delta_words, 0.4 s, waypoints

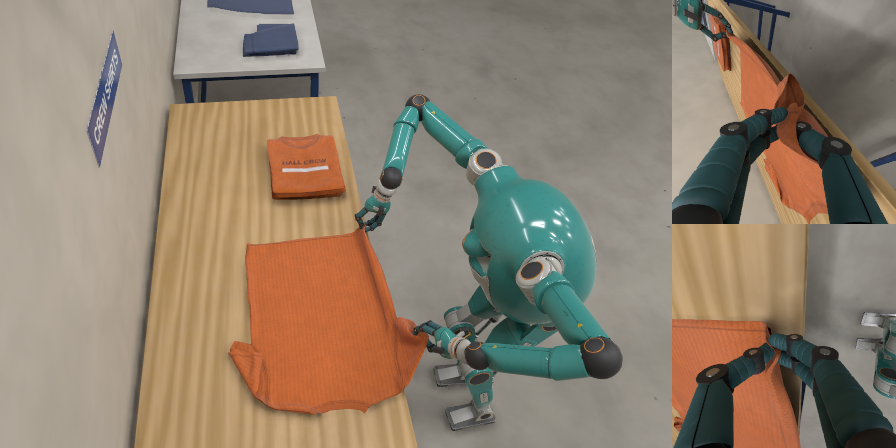R 153 1524 1464, -29 96 -4, 95 29 15, 0, tips 0 -17 142, 12 -8 143, -12 -3 145. L 290 1459 975, -50 56 65, 29 82 -49, 0, tips 0 6 146, 12 -4 147, -12 -6 148. Base. Camera 2375, 2 72 70, 100 -3 0

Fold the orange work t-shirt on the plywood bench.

R left 20 up 16 near 3 tipaway 0 open 1t500519491i500486491m500482488 L left 41 up 41 near 7 tipaway 3 ccw 5 tipright 7t500470480i500523487m500526485 B500500500
